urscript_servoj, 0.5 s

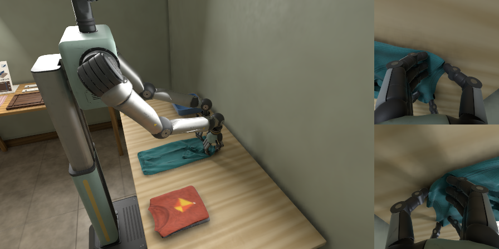R joints 28 -8 -11 51 -11 -79 -146, 594 -70 21, -1 7 -100, -98 18 2, 35, tips 0 -26 145, 23 29 146, 0 26 147, -23 26 146. L joints 31 -7 -10 46 -14 -78 -144, 603 74 20, -2 -7 -100, 99 16 -3, 31, tips 0 23 144, 23 -26 146, 0 -26 146, -23 -24 146. Torso joints 919. Base. Camera 104 -942 897, 29 77 -57, 94 -35 0
servoj([0.4940, -0.1395, -0.1871, 0.8864, -0.1853, -1.3848, -2.5449]) # right
rq_move(185) # right
set_thumb([0.000, -0.026, 0.145]) # right
set_index([0.023, 0.029, 0.146]) # right
set_middle([0.000, 0.026, 0.147]) # right
set_ring([-0.023, 0.026, 0.146]) # right
servoj([0.5453, -0.1300, -0.1823, 0.8087, -0.2507, -1.3612, -2.5095]) # left
rq_move(193) # left
set_thumb([0.000, 0.023, 0.144]) # left
set_index([0.023, -0.026, 0.146]) # left
set_middle([0.000, -0.026, 0.146]) # left
set_ring([-0.023, -0.024, 0.146]) # left
set_torso([0.919])
set_base([0.000, 0.000, 0.0000])

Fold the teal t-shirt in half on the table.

servoj([0.4864, -0.1376, -0.1895, 0.8910, -0.1858, -1.3751, -2.5446]) # right
rq_move(233) # right
set_thumb([0.000, -0.011, 0.140]) # right
set_index([0.023, 0.019, 0.145]) # right
set_middle([0.000, 0.017, 0.144]) # right
set_ring([-0.023, 0.017, 0.145]) # right
servoj([0.5401, -0.1284, -0.1852, 0.8097, -0.2501, -1.3529, -2.5090]) # left
rq_move(233) # left
set_thumb([0.000, 0.012, 0.141]) # left
set_index([0.023, -0.018, 0.145]) # left
set_middle([0.000, -0.017, 0.144]) # left
set_ring([-0.023, -0.016, 0.145]) # left
